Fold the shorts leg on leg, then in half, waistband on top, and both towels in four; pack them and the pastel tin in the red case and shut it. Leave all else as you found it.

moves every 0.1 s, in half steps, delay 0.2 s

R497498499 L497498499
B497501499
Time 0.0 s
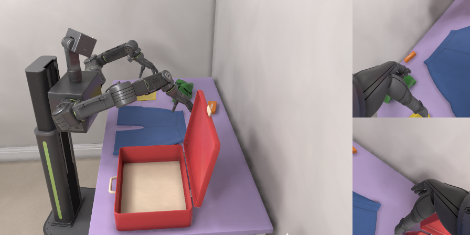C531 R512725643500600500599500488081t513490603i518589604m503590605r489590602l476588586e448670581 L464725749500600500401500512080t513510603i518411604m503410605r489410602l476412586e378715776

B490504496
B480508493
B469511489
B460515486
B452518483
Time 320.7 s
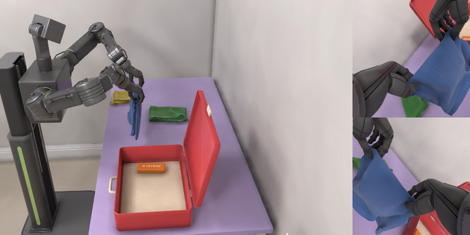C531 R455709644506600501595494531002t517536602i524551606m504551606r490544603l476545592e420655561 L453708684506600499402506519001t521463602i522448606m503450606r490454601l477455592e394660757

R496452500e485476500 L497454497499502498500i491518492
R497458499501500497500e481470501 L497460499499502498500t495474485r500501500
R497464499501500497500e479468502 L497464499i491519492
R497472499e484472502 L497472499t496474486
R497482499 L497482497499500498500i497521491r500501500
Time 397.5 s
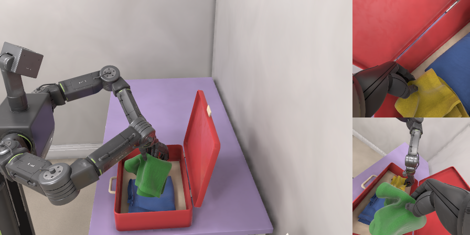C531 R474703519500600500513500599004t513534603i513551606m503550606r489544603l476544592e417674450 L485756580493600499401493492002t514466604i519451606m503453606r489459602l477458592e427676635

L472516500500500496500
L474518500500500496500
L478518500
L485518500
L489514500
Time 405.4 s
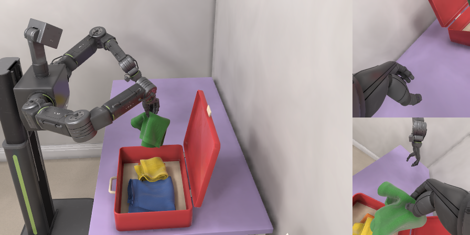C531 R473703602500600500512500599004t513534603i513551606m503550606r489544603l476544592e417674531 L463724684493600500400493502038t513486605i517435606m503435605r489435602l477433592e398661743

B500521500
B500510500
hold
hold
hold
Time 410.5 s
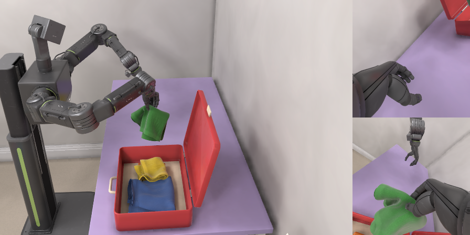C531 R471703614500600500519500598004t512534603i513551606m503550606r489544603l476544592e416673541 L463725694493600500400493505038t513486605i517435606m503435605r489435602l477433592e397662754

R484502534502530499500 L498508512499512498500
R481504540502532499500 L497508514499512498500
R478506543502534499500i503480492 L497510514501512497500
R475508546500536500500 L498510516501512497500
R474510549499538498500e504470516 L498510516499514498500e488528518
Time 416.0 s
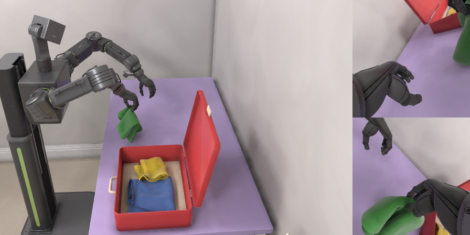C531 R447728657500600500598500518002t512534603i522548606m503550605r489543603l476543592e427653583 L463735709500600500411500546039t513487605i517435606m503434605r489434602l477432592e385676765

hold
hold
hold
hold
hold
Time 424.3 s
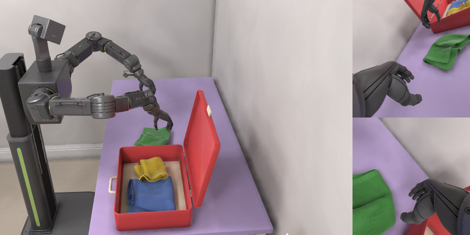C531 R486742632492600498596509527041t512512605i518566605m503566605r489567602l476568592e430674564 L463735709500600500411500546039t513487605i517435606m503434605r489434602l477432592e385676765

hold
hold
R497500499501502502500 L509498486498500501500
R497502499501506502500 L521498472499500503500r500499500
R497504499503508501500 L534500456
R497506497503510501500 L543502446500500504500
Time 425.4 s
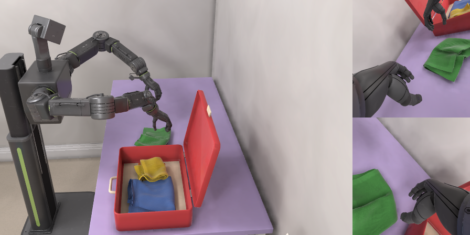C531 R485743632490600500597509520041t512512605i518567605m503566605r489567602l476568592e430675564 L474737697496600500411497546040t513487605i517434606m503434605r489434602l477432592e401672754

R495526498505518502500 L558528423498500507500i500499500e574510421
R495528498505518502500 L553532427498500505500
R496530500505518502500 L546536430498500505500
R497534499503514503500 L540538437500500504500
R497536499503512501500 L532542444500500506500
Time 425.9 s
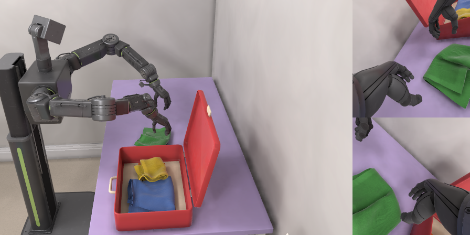C531 R484749632489599505599510509041t512512605i518567605m503566605r489567602l476568592e430678564 L486742682491600499412492546041t513487605i517434606m503434605r489434602l477432592e416674739

R497538499503508501500 L527548453500500504500
R497540499503508501500 L520554458
R497538499 L515560466499500503500
R497538499501506502500 L511562472
R497532499 L507556480499500503500e515540468
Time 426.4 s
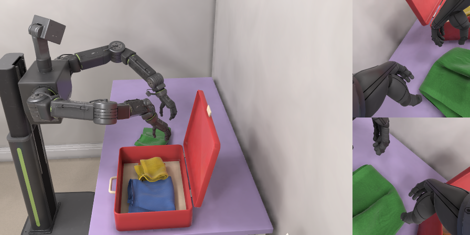C531 R484756632488599508599512501041t512512605i518567605m503566605r489567602l476568592e431683566 L492752671487599498412489547041t513487605i517434606m503434605r489434602l477432592e424682728

R498526501501504502500e504512511 L503546486e512528471
R498516501 L501530491
hold
hold
hold
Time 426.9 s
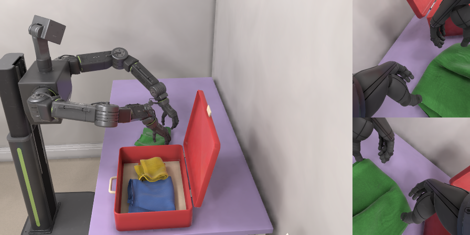C531 R484762632487599509599513499041t512512605i518567605m503566605r489567602l476568592e432686567 L493762668485599498413488547041t513487605i517434606m503434605r489434602l477432592e426687723

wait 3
R498498501
hold
hold
R498504501 L497504499
R500510500 L497510499
R500516500499500498500 L499518498
R502522499 L499522498
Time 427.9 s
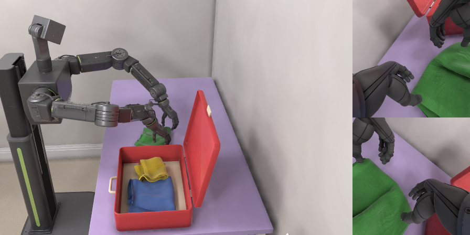C531 R484763632487599509599513499041t512512605i518567605m503566605r489567602l476568592e432686568 L493763667485599498412488547041t513487605i517434606m503434605r489434602l477432592e426687723

R502526499 L501526497
R502526499 L501526497
R502522499 L499524498
R500518500 L499518498
R500512500501500497500 L497512499
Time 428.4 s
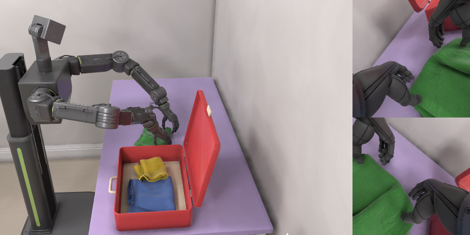C531 R485768632488599509599512498041t512512605i518567605m503566605r489567602l476568592e432689569 L494768667485599498412488547041t513487605i517434606m503434605r489434602l477432592e426691722

hold
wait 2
Lt500501500
Rt501500500
R497500499 L497500499
R497502499 L497502499
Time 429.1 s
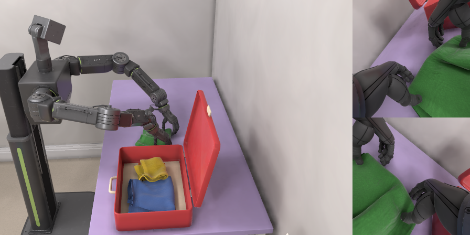C531 R485769632489599509599511498042t513512605i518567605m503566605r489567602l476568592e432690569 L494770667485599498412488547041t513488605i517434606m503434605r489434602l477432592e427692721

hold
R498502501 L498502501
R498502501t500499500 L498502501
R496502501
L496502500
R496502500 L496502500
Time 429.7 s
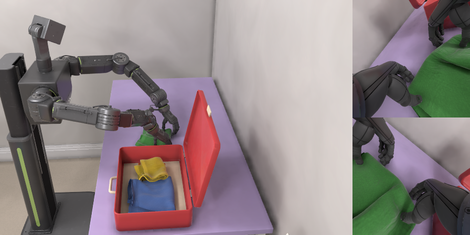C531 R485770632489599509599511498042t513512604i518567605m503566605r489567602l476568592e433691569 L494770667485599498412488547041t513488604i517434606m503434605r489434602l477432592e427692721

R496502500t500504500i500498500m500499500r500496500l500496500 Lt500497500i500502500m500501500r500504500l500505500
R496504500t501516497i500492499m500496499r500494500l500494500 L494502500t501489499i500506499m500503500r500506500l500506500
R494502500t502527493i500486498m500493498 L493502503t500496500i500504500m500504500r500503500l500503500
R491502499t503531489i500483496m501490498r500495500l500496500 L493500503t501490498i500506499r500504500l500504500
R491502499t502524491i499486497m501491499r500495500l500495500 L493502503t502479494i500512497m500506498r500504500l500504500
R491502499t501512496m500492499r500493500l500494500 L493502503t503469488i500517495m500509497r500505500l500505500
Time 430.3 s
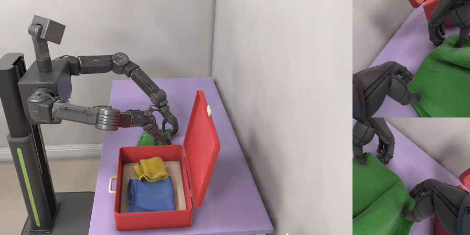C531 R484770633489599509599511499016t514530601i518556604m503561604r489561602l476563592e432691569 L493771667485599498413488547032t513483604i517438605m503437605r489438602l477437592e426692721

R491502499r500494500l500494500 L491502504t503474490i500514496m500509498r500504500l500504500
R491502499t500506498i500491498m500495499r500495500l501495500 L491500504i499511497m500507499r500505500l500504500
R489502500t501508497i500490497m500494499r500496500l501496500 L491500504t501484493i499513497m500506499r500504500l500504500
R489502500t500507498i500490498l500497500 L491502504t501484493i499514496m500507499r500504500l500504500
R489502500t501515493i500486496m501492498r500497500 L491504504t502482491i500515495m500508498r500504500l500504500
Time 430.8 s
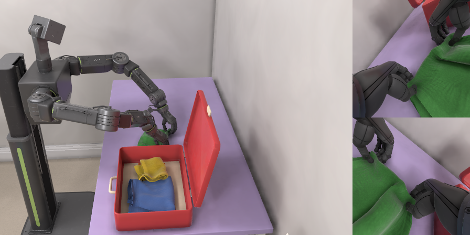C531 R483771632489599509599511498007t514536600i517555604m503555604r489554602l477554592e432691568 L492771668485599498412488547007t514465600i517447604m503444604r489445602l477444592e426692723

R489502500t502518492i499484495m501492498r500497500l500498500 L491502504t502481491i500516495m501508498r500504500l500504500
Rt502519491i499484494m501491497 L489502504m501508498
R491504499t502519490i499483494r500497499l500498500 L489502504t502480490i499517494m501508497r500503499l500502500
R491504499t502520490m500490497r501496499l500498500 L491504504m500509497r500503499l500502500
R491502499 L491504504t501479489i498518493
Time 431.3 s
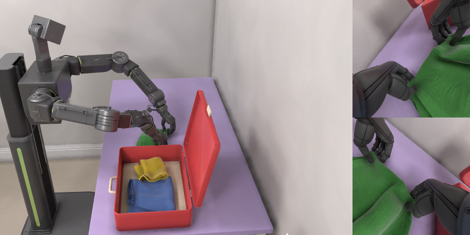C531 R482771633489599509599511499005t515536601i517554605m504554605r489551603l477551592e432691568 L491771668485599498412488547005t515465601i519447605m504446605r489450603l477449592e426691724

R491502499i499482493 Lm500509497r501503500
Rt502520489i499481493m501490496r500496499l500498500 Ll500501500
R496504500t502521489 Lt502478489m501509497
Ll500501500
Rm500490496 Li500519493r500502499
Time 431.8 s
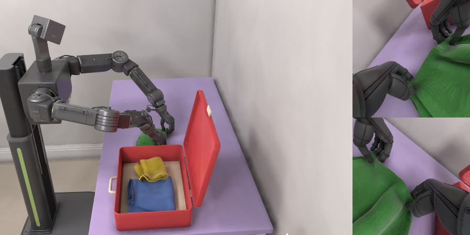C531 R481771633489599509599511499004t515537601i516554605m504553605r489549603l477548592e432691567 L490771668485599498412488547005t515465602i517447605m503447605r490452603l477451592e425691724

R497504499i501480493 Lt502478488m500510496l500501500
R497506499m500489496 Lr500503499
L496504501t501477488l500501500
R496504500t501522488r500496499l500499500
Ri496480492m501489495 Lm501510496l500501500
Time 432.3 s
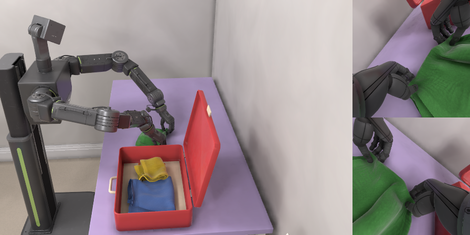C531 R481771633489599509599511498004t516536602i521553606m503552606r489548603l477548592e432692567 L490771669485599498412488547004t517465602i521448606m503448605r489454602l477453592e425691725

Li496519492
Lt500476487
hold
Li497520492
L496506501
Lr500502500
R497502499 L496504501
R497498499498500501500 L496498501
R497492499498498501500 L494492502502500499500
R497484499496496500500 L494484502502498499500
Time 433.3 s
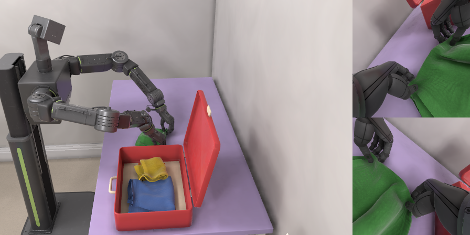C531 R480771633489599509599511499003t515536602i515553605m504552606r489547602l477547592e432691567 L490771669485599498412488547004t516465602i520448606m503448605r489455603l477454592e425691725

R495476498496496500500 L493474503503496497500l500501500
R495468498496494500500r501498500 L492466501503496497500
R493464498496494500500t501523488 L490462502503496497500
R492460497495492498500 L490458502503496497500
R492456497495490498500 L488456503503494497500i497520492m500510496
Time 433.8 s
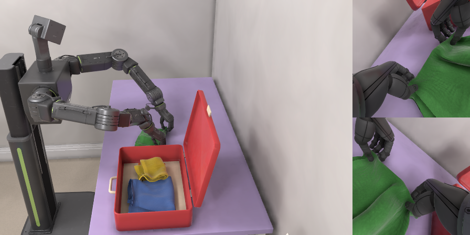C531 R480767633489599507599511501003t516536602i515553605m504551606r489546603l477547592e432688566 L489767669487599499412489545004t516465602i520448606m503449605r489455602l477454592e425687726

R492452497494488496500i502480492m500489495l500499500 L484454502504492494500
R492450497494486496500r500498499e494464491 L477452503504492494500e490456513
R490448496494486496500 L473450502504492494500t501475487i496520492r500501500
R488446496494484496500t499523487i499479492 L468448502504490494500m501510496
R487444499496484495500 L467448502504490494500l500501500
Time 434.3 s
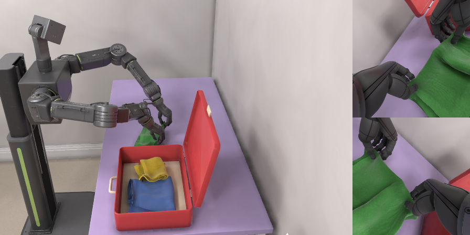C531 R479759632491600502599509509002t518537602i518553606m503550605r489545603l477546592e431682564 L487758669490600501409491541004t516465602i521448606m503449605r489456602l477454592e423679729

R488442498495484493500l500499500 L466446501504490494500t501474486i497521491m501511495r500501500
R488442498495484493500t497525486r500498500 L466444501504492494500i497522491
R488442498496486495500m501490496 L468444502504492494500
R488444498496486495500l500499500e490466491 L472444500502494495500
R489444500497488497500e490468491 L475446501502494495500r500501500l500501500
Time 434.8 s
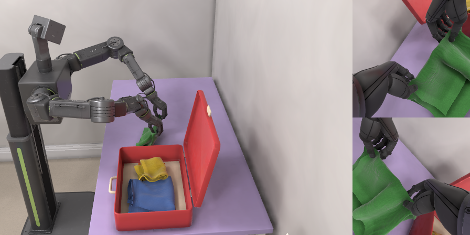C531 R477747632495600498598506519001t521536602i525550606m503549605r489544602l477545592e429676561 L481748670495600503406494535003t515465603i520448606m502449606r489457603l477455592e419671733

R491444499499488496500e488466492 L477446501502494495500
R491446499499490496500t497526486r500499500 L477448501e485466506
R491450499499490496500 L478450500501496497500
R493452498499492496500 L480452499501496497500
R493456498499492496500 L483456500501496497500
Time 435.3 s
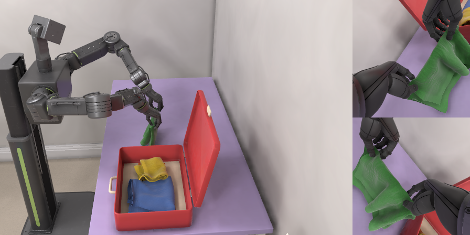C531 R475736631498600496596504527001t521535603i526550606m503548605r489543602l477544592e426669559 L476737670498600504405497531003t516465603i521449607m502449606r489457603l477456592e415665736

R493458498499492496500m501490495 L485458500501496497500
R493464498499492496500 L487462499501496497500
R494468500 L487466501
R496472500499494498500 L489470500501498497500
R496476500 L490476502
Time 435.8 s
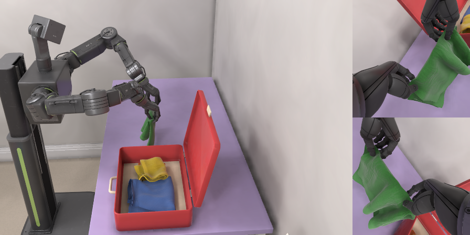C531 R474728631500600495595501532001t521536603i526551606m503548605r489542602l477544592e424665557 L473728670500600505404499528003t516465603i521449607m502449606r489457603l477456592e413660737

R497484499 L494484500
hold
hold
hold
hold
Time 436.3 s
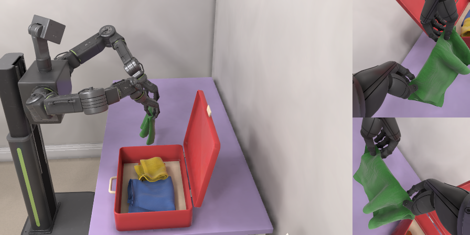C531 R474725631501600494594501534001t521536603i526551606m504548605r489542602l477544592e424664557 L472725670501600505404500527003t516465603i521449607m502449606r489457603l477456592e412659737

hold
hold
hold
hold
hold
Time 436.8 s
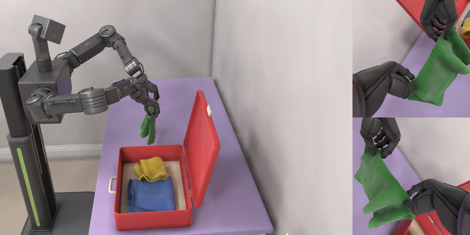C531 R474725631501600494594501534001t521536603i526551606m504548605r489542602l477544592e424664557 L472725670501600505404500527003t516465603i521449607m502449606r489457603l477456592e412659737

hold
hold
hold
hold
hold
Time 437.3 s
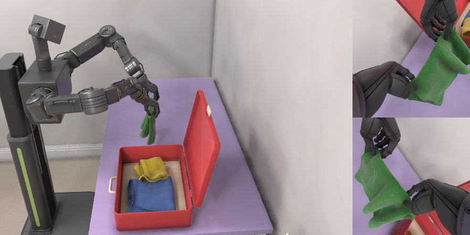C531 R474725631501600494594501534001t521536603i526551606m504548605r489542602l477544592e424664557 L472725670501600505404500527003t516465603i521449607m502449606r489457603l477456592e412659737

hold
hold
hold
hold
hold
